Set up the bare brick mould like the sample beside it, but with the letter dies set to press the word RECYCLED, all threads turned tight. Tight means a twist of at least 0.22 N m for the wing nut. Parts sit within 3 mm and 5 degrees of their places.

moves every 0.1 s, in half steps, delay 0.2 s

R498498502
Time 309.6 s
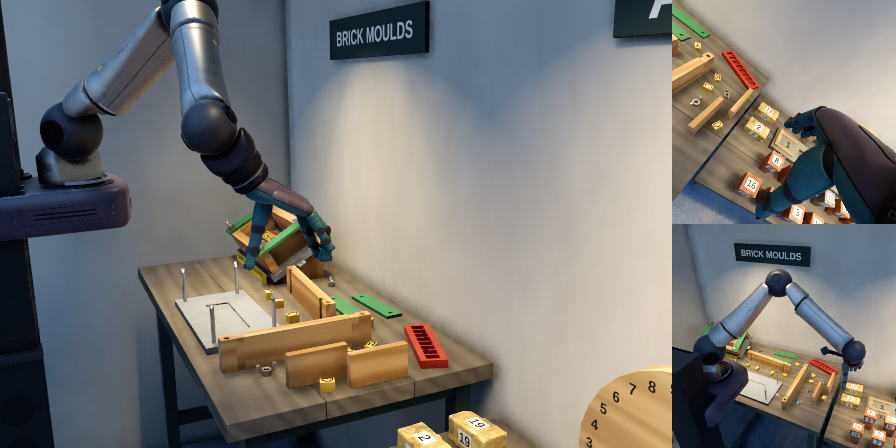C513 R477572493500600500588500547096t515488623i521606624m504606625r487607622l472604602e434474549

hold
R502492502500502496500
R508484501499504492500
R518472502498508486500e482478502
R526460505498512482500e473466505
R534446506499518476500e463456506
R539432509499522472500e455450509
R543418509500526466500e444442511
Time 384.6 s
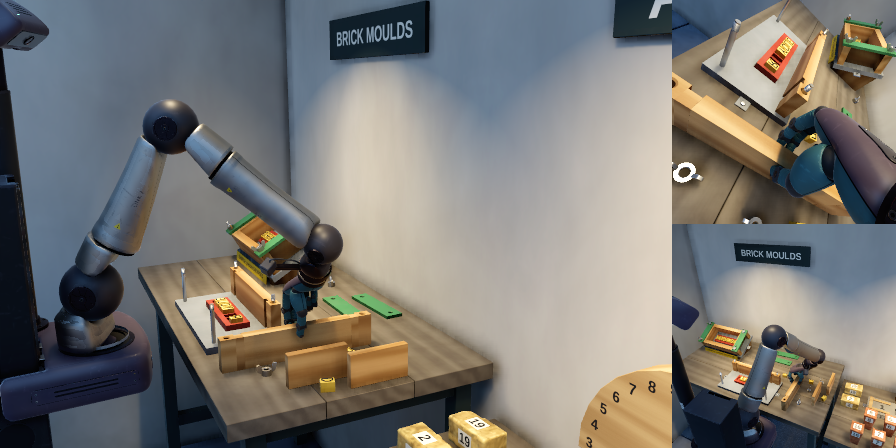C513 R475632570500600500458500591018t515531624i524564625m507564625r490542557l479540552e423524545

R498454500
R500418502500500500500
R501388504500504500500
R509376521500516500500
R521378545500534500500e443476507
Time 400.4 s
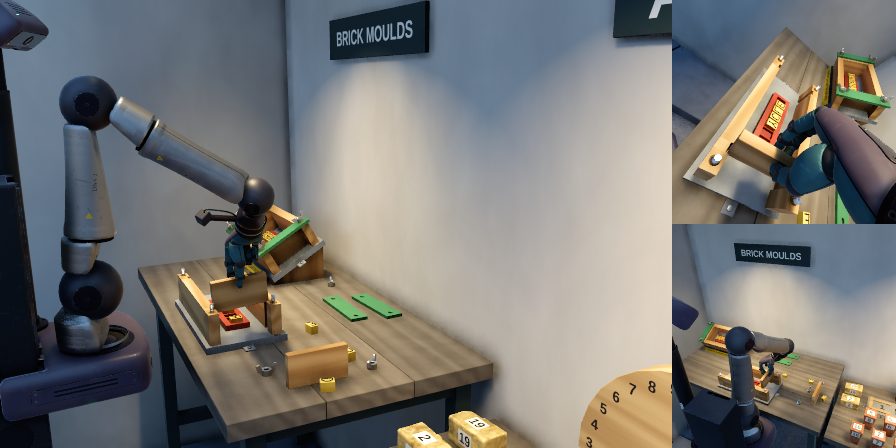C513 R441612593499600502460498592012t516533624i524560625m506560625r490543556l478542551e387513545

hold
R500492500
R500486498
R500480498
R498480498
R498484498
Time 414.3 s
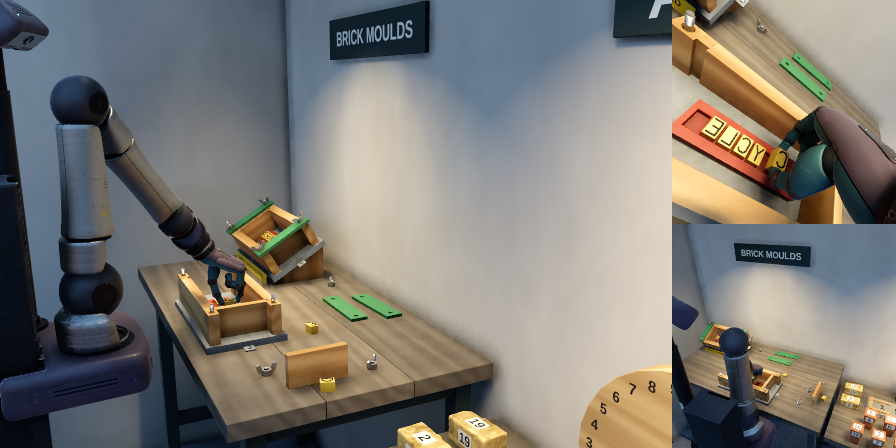C513 R432631614500600500590500543013t515528624i516566625m507545563r490542556l478541551e382513546

hold
hold
hold
R502500496
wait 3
R500504500
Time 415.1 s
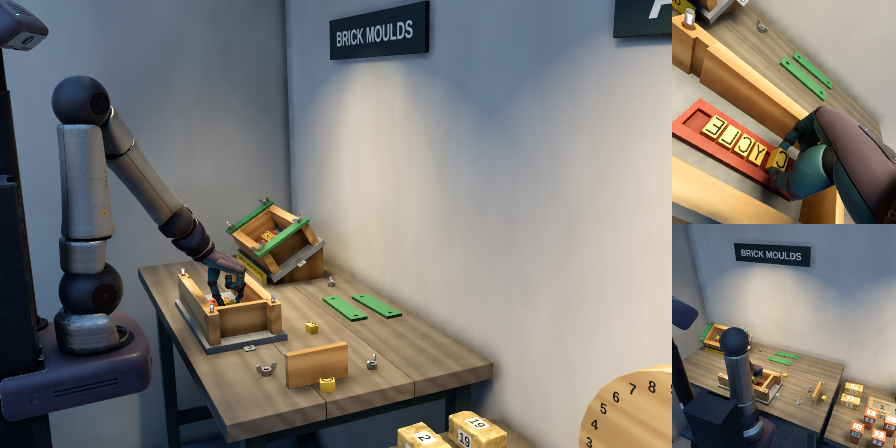C513 R432631614500600500590500543013t515528624i516566625m507545563r490542556l478541551e383513546

R500508502
R500514502500502500500
R500516502
R500516500
R500516500
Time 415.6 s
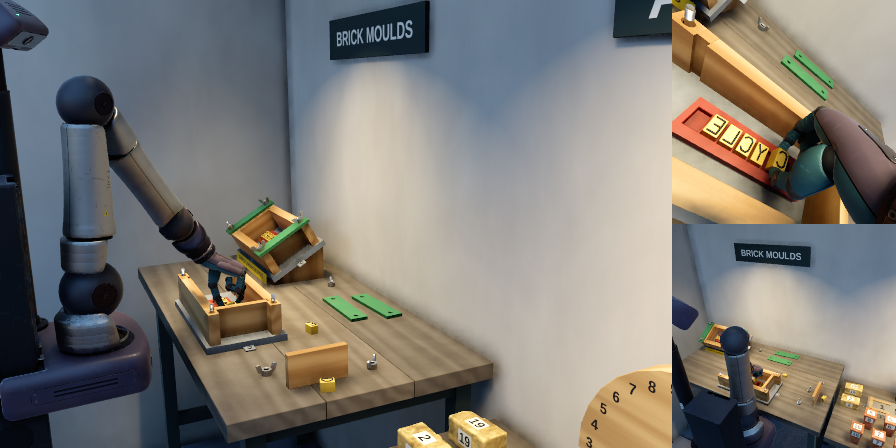C513 R432633614500600500591500542013t515528624i516566625m507545563r490542556l478541551e384513548

R500514498
R498512498
R498508498
hold
hold
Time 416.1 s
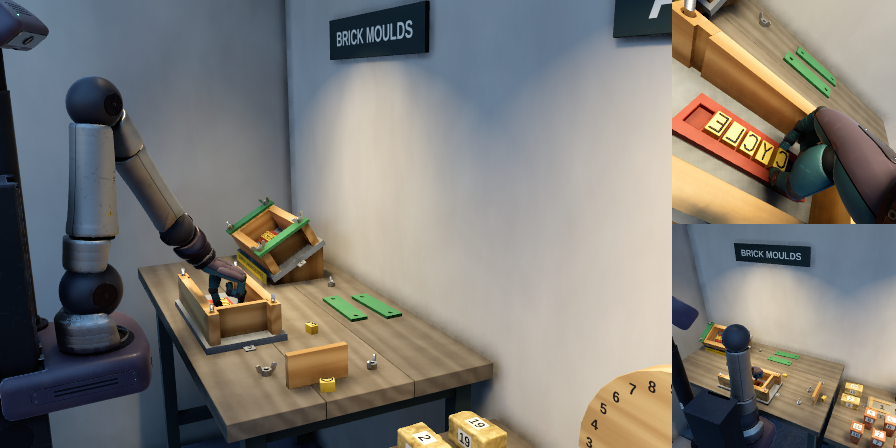C513 R432636614500600500591500542013t515528624i516566625m507545563r490542556l478541551e387514551

R500500498
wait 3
R500500498t500505499i500494499
Rt500501500i500499500
R500498498t500498500i500502500
R500490498t500500499i501500500
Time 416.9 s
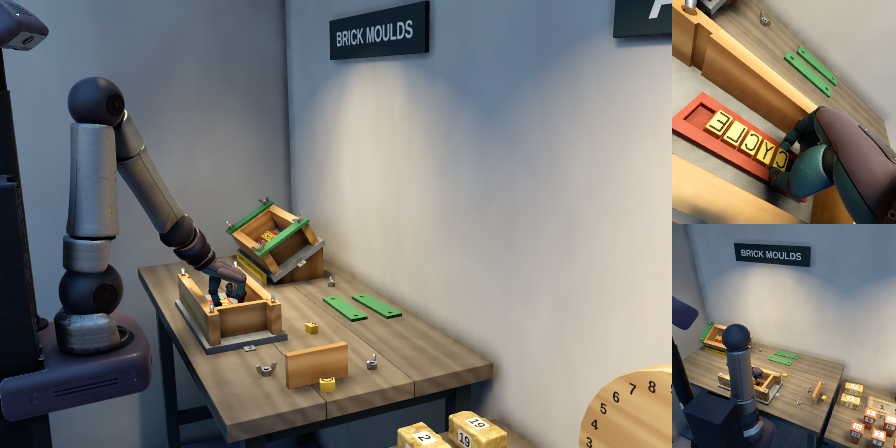C513 R432637614500600500591500542013t515527624i515566625m507545563r490542556l478541551e387514552

R502466496502502500500t500498500i500502500
R507438493502506500500t500496500i500504500
R526410481500514500500t500493501i500507500m500499505r500500503l500499503
R548392468500522500500t500494500i500506500m500498507r500499504
R573390450500526500500t500496500m500498507r500498507l501498506
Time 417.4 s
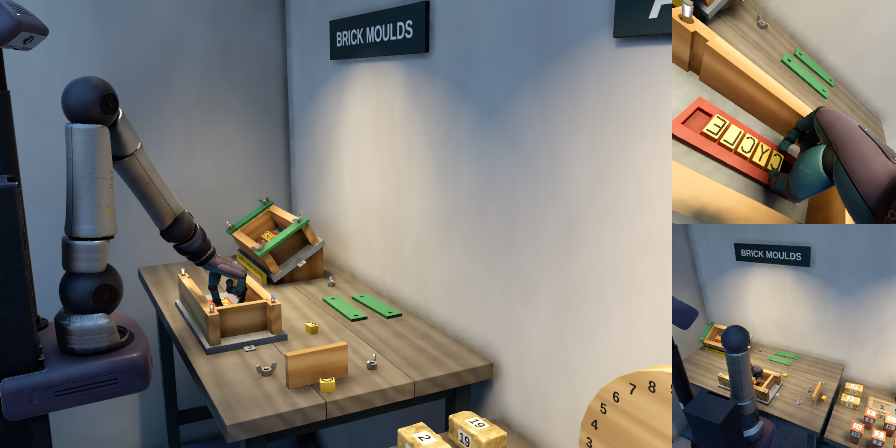C513 R433633614500600500591500541018t515524624i516569625m507545563r490542556l478541551e384513548

R591398435500526502500t500498500m500500506r500500504l501499503
R602414420500524502500m500500504r500500503
R610428409500520502500m500500503r500500502l500500502
R613442397500518500500
R612454389500514500500r500500502
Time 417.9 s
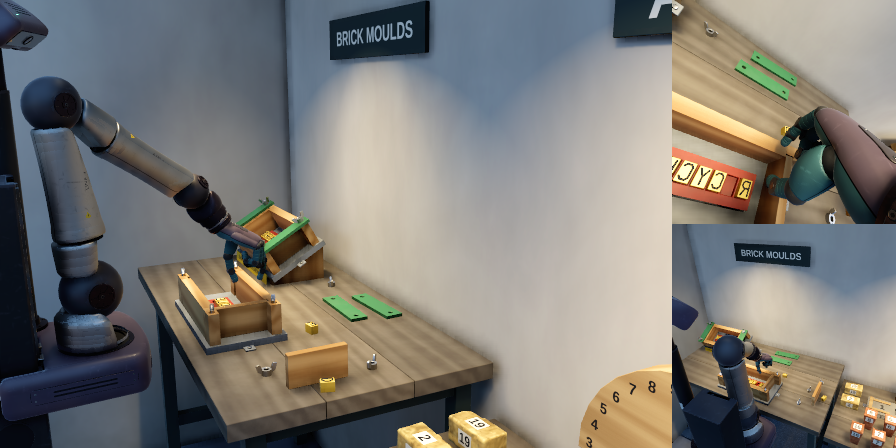C513 R447612605500600500597500525026t515518624i516575625m507544573r490541563l479539556e372514537

R609464380498512498500l500500502
R604474376498510498500r500499501
R599484369498508498500r500499501
R591494364500506500500
R582508359500504500500
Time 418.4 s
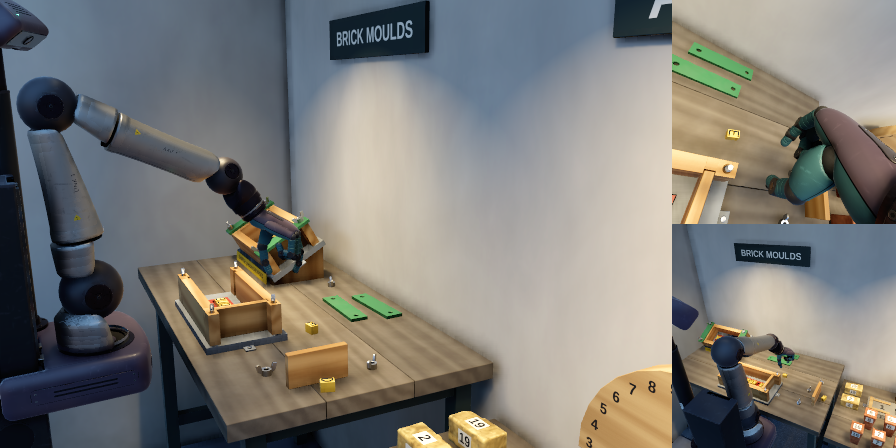C513 R469603583500600500599500515026t515518624i516575625m507543574r490541565l478539559e372514538

R576518356500504498500
R564534353498504498500
R554550355
R541572364
R529592377
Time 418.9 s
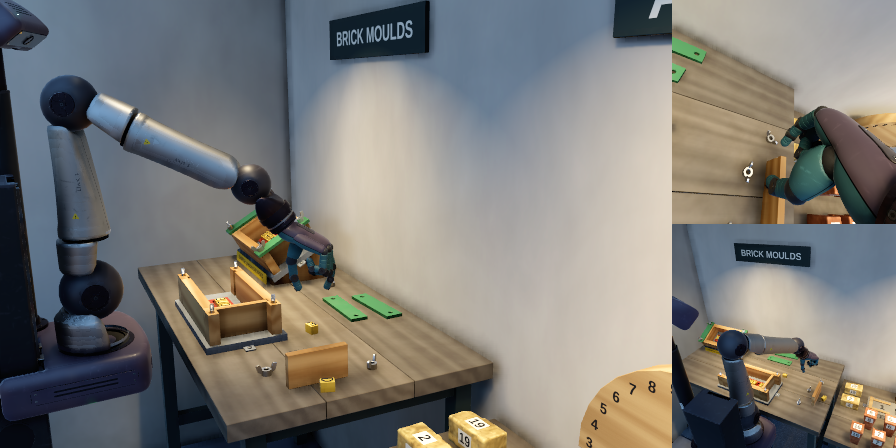C513 R486605555499600501599500511026t515518624i516575625m507543574r490540566l478539560e380513544

R517614407
R508626436
R502618466
R498596484
R497560494
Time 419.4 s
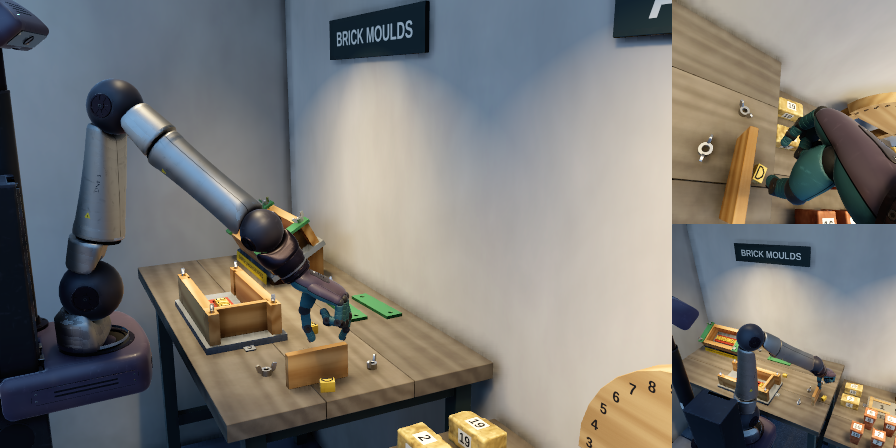C513 R492624533500600500599500511026t515518624i516575625m507543574r490540566l478539560e400516546

R496530500500502500500
hold
hold
hold
hold
